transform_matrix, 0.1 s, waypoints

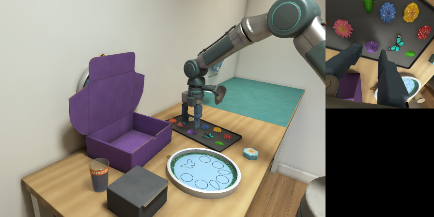R 615 -83 868, -12 1 -99, -99 -1 12, 44. Base. Camera 162 686 1292, 60 -71 -37, -75 -66 5
matrix: 0.009 -0.992 -0.124 0.615 -1.000 -0.010 0.007 -0.083 -0.009 0.124 -0.992 0.868; gripper: 0.044
base: 0.000 0.000 0.000

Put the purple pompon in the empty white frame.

matrix: 0.009 -0.992 -0.122 0.615 -1.000 -0.010 0.001 -0.088 -0.002 0.122 -0.993 0.864
base: 0.000 -0.001 0.000
